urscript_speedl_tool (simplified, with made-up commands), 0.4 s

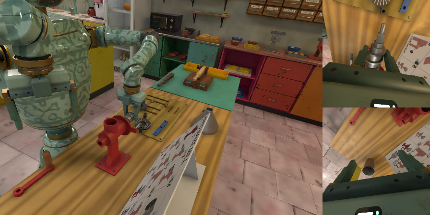R -250 282 379, 0 100 0, 82 0 57, 110. L -87 465 685, 0 100 0, 90 0 -43, 42. Base. Camera 622, 5 51 86, 99 -10 0

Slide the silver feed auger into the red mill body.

right: speedl(in_tool([0.000, 0.000, 0.000, 0.00, 0.00, 0.00]), a=5)
right: rq_move(0)
left: speedl(in_tool([-0.032, -0.001, 0.000, 0.00, 0.00, 0.00]), a=5)
left: rq_move(181)
set_base([0.000, 0.000, 0.000])
